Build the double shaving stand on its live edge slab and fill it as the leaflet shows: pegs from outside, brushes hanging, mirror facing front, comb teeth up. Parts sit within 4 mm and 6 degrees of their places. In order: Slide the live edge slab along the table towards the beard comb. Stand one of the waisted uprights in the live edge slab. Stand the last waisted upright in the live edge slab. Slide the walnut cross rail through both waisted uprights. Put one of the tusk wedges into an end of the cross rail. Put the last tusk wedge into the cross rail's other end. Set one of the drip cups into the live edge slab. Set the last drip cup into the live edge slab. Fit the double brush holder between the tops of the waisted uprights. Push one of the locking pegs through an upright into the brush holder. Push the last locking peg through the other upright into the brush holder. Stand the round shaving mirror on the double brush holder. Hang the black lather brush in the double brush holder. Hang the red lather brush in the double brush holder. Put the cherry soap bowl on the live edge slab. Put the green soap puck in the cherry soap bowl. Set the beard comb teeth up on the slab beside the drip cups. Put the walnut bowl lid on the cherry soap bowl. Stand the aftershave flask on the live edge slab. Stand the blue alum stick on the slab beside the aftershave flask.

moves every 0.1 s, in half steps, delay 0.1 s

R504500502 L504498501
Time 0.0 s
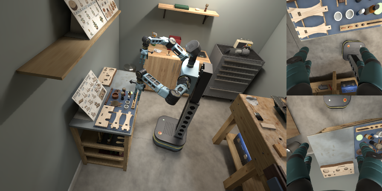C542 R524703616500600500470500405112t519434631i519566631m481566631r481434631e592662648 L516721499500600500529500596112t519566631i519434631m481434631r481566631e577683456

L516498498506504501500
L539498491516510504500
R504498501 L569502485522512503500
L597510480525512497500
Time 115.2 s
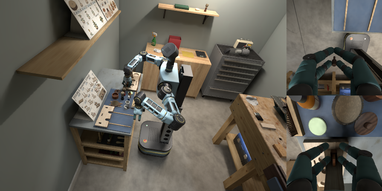C542 R484764582500599515401499511021t518481631i519519631m481516631r481484631e523703639 L515733442500600500510500600000t519506630i519493630m481487631r481512631e582703415

hold
Rt500501500
R502492498t500501500i500499500
R501472490t500501500i500499500
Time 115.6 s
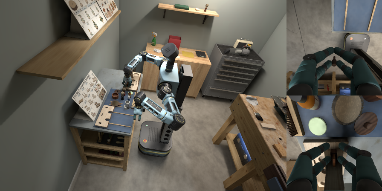C542 R484764582500599515401499511018t518483631i519517631m481516631r481484631e523703639 L515733442500600500510500600000t519506630i519493630m481487631r481512631e582703415

R500450482t500501500i500499500
R499434474t500501500i500498500
R499428476t500501500e487464478 Le498498500
R500432486i500499500
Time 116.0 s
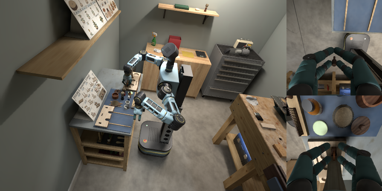C542 R484754577500599515401498511016t518484631i519516631m481516631r481484631e521699637 L515733442500600500510500600000t519506630i519493630m481487631r481512631e582703415

R501446496
R502468500
hold
hold
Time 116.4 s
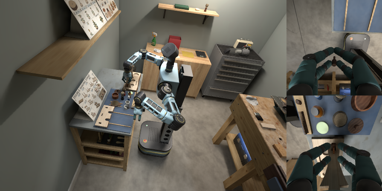C542 R484747577500599515401498511015t518484631i519515631m481516631r481484631e521695636 L515733442500600500510500600000t519506630i519493630m481487631r481512631e582703415

hold
B500501500
B500507500
B500517500
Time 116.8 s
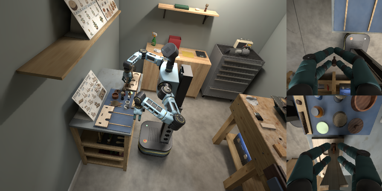C542 R484747576500599514401499511015t518484631i519515631m481516631r481484631e520695635 L515732441500600499510501600000t519506630i519493630m481487631r481512631e582703414

R502498498 B500527500
B500536500
B500544500
B499550500
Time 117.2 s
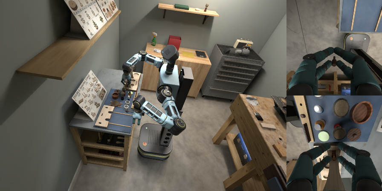C542 R482747561500599515401499511015t518484631i519515631m481516631r481484631e519695620 L514732426500600499510501600000t519506630i519493630m481487631r481512631e581703400

B499554500
B500558499
B500560499
B500559500
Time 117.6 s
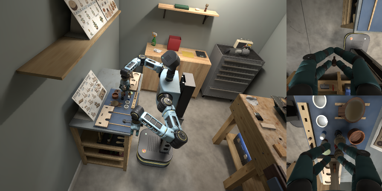C542 R480747537500599515401498511015t518484631i519515631m481516631r481484631e517695595 L511733402500600499510501600000t519506630i519493630m481487631r481512631e578703375

B500557500
B500554500
B499549500
B499542500
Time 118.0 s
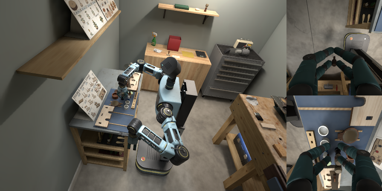C542 R478747515500599515401499511015t518484631i519515631m481516631r481484631e515695577 L509733380500600500510500600000t519506630i519493630m481487631r481512631e576703357

B500534500
B500525500
B500515500
hold
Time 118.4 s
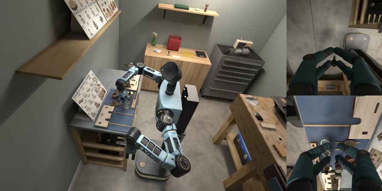C542 R477747502500599515401499511015t518484631i519515631m481516631r481484631e514695562 L508733367500600500510500600000t519506630i519493630m481487631r481512631e575702341

hold
hold
hold
hold
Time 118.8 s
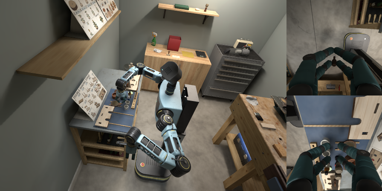C542 R477747502500599514401499511015t518484631i519515631m481516631r481484631e514695561 L508732367500600499510501600000t519506630i519493630m481487631r481512631e575702340

hold
hold
hold
R515500522498500500500t500491500i500509500m500509500r500491500
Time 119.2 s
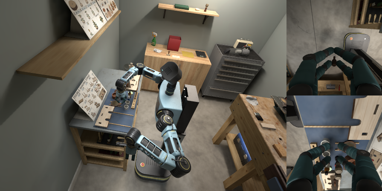C542 R477747501500599515401499511015t518484631i519515631m481516631r481484631e514695560 L508733366500600500510500600000t519506630i519493630m481487631r481512631e575703340

R531506538496500499500t500482500i500518500m500518500r500482500
R545526554494502499500r500484500
R550550563492502499500m500511500
R547570560492502499500
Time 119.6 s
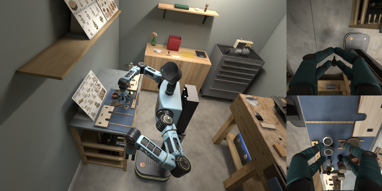C542 R482749508500599512401499512046t518468631i519531631m481531631r481469631e518696567 L508733366500600500510500600000t519506630i519493630m481487631r481512631e575703340

R540578550492500499500
R530570534
R521556523496500498500
R510532513
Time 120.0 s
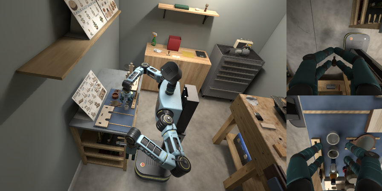C542 R488762516500600508401499512051t518466631i519533631m481533631r481467631e527702576 L508733367500600500510500600000t519506630i519493630m481487631r481512631e575703340

R505514507
hold
hold
hold
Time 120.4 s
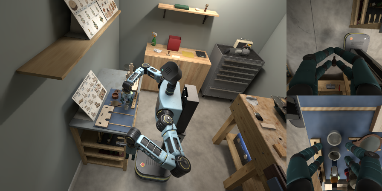C542 R489765517501600507401500512051t518466631i519533631m481533631r481467631e529703578 L508733367500600500510500600000t519506630i519493630m481487631r481512631e575702340

R502516502
R502534502500502502500
R501544504
R501544504
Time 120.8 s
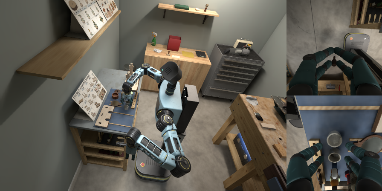C542 R489769517501600507401500513051t518466631i519533631m481533631r481467631e529705578 L508733367500600500510500600000t519506630i519493630m481487631r481512631e575702340

R504540502
R504534501
R502520500
hold
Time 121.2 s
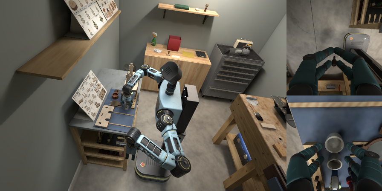C542 R489777517501600507401500513051t518466631i519533631m481533631r481467631e529708577 L508733367500600500510500600000t519506630i519493630m481487631r481512631e575703340

hold
Rt500505500i500495500m500495500r500505500
hold
Rt500505500i500495500m500495500r500505500
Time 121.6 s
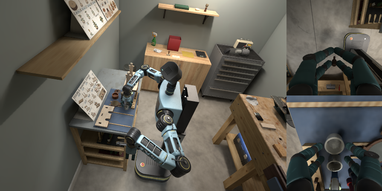C542 R489777517501600507401500513047t518469631i519532631m481532631r481468631e529708577 L508733367500600500510500600000t519506630i519493630m481487631r481512631e575703340

Ri500496500m500496500r500504500
Rt500509498i500486497m500486497r500514497
Rt500516496i500476493m500477493r500523493
R502498502t500516495i500476492m500479492r500521492
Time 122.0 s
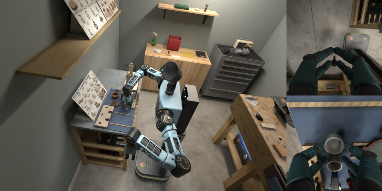C542 R489777517501600507401500513039t518472631i519528631m481522630r481478630e529708577 L508733367500600500510500600000t519506630i519493630m481487631r481512631e575702340

R502486500t500511497i500482495m500492497r500508497
R502474500t500507498i500487496m500506502r500494502
R502466500t500504500i500491498m500512505r500488505
R502468500t500503500i500494499m500512504r500488504
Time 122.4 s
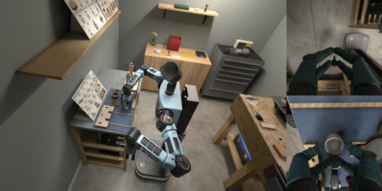C542 R489774517500600507401500513039t518473630i519528631m481512626r481488627e529707577 L508733367500600500510500600000t519506630i519493630m481487631r481512631e575702340

R502478502t500502500i500496499m500510503r500490503
Rt500502500i500497500m500508502r500492502
Rt500501500i500498500
Rt500502499i500496499m500502500r500498500
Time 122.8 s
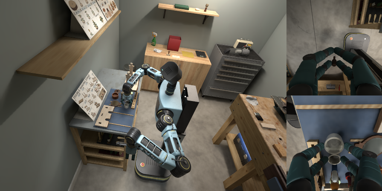C542 R489771517500600507401500513041t518471631i519529631m481524630r481477630e529706578 L508733367500600500510500600000t519506630i519493630m481487631r481512631e575702340

Rt500504499i500493498m500498499r500502499
R504494502t500506499i500490498m500494499r500506499
R515476512t500508498i500488497m500492498r500508498
R529452526
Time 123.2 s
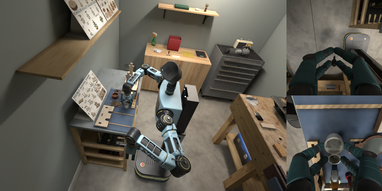C542 R489770518501600507401500513040t518472631i519528631m481521630r481479630e530706578 L508733367500600500510500600000t519506630i519493630m481487631r481512631e575702340

R548428551t500506499i500490498m500498499r500502499
R559414572498504500500t500504500i500493499m500503501r500497501
R564416595494516497500t500502500i500495499m500506501r500494501
R565424609489532495500t500502500i500497500m500507502r500493502
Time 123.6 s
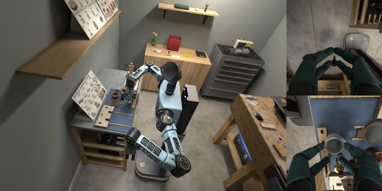C542 R498757527500600506401499514040t518472631i519528631m481519629r481481629e539701585 L508733367500600500510500600000t519506630i519493630m481487631r481512631e575703340

R561440623485550492500t500502500i500498500
R558454632485562490500t500503499i500496499m500502500r500498500
R550468642487568490500t500505499i500492498m500498499r500502499
R544478645489570491500m500496499r500504499
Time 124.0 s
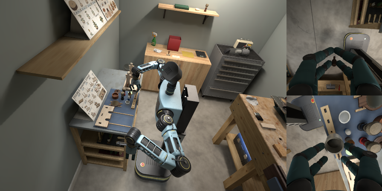C542 R508747548504600496410505543041t518472631i519529631m481524630r481476630e566697593 L508733367500600500510500600000t519506630i519493630m481487631r481512631e575702340

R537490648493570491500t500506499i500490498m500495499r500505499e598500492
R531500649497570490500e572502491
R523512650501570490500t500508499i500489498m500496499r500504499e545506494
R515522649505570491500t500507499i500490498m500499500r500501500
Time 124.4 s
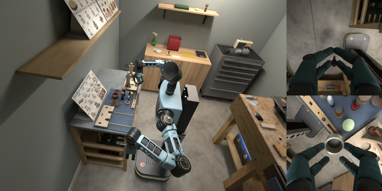C542 R515746574506599489437512576040t518472631i519528631m481519629r481481629e586697592 L508732367500600500510500600000t519506630i519493630m481487631r481512631e575703340

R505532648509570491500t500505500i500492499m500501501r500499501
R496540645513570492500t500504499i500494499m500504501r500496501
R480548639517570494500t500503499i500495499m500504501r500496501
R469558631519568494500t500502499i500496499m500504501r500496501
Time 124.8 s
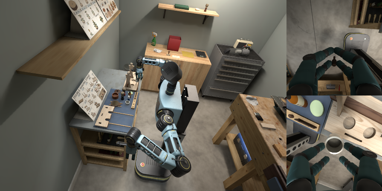C542 R515751600507599490475512596040t518473631i519529631m481521630r481480630e587697591 L508732367500600500510500600000t519506630i519493630m481487631r481512631e575703340

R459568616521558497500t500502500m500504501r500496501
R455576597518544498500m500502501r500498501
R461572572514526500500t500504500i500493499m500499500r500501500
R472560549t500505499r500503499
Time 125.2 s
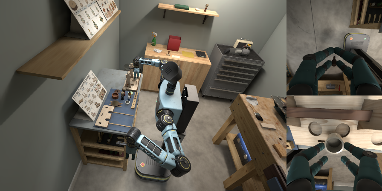C542 R508764620508600496508503600040t518472631i519529631m481524631r481476631e575698593 L508732367500600499510501600000t519506630i519493630m481487631r481512631e575703340

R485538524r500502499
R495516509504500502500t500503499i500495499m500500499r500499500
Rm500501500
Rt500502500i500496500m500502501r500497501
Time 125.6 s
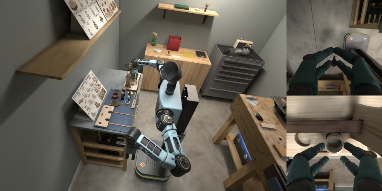C542 R505770625508600498511501599040t518472631i519529631m481523630r481478630e568700593 L508732367500600499510501600000t519506630i519493630m481487631r481512631e575703340

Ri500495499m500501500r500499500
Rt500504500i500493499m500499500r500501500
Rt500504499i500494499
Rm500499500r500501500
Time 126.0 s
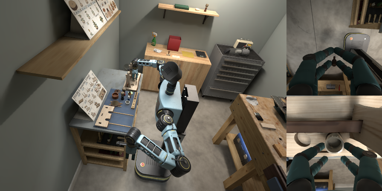C542 R505770625507600499511500599040t518472631i519528631m481523630r481477630e569700593 L508732367500600499510501600000t519506630i519493630m481487631r481512631e575703340

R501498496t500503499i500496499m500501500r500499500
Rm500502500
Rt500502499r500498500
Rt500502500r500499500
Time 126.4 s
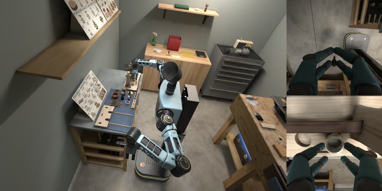C542 R505770625507600499511500599040t518472631i519529631m481524631r481476630e569700593 L508732367500600499510501600000t519506630i519493630m481487631r481512631e575703340

Rt500504500i500493499m500497500r500502500
Rt500507499i500489498m500494499r500506499
R504502501500500502500m500493499r500507499
R504506499501500504500t500506498i500491498m500497499r500503499
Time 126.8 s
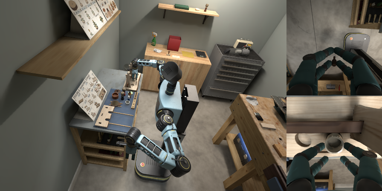C542 R505770625507600499511500599039t518473631i519528631m481521630r481479630e569700593 L508732367500600499510501600000t519506630i519493630m481487631r481512631e575703340

R504510499t500504499i500493499m500501500r500499500
R504510499t500503499i500495499m500504500r500496500
R502510498500500502500m500505501r500496501
R502512498t500502500i500496500r500496501
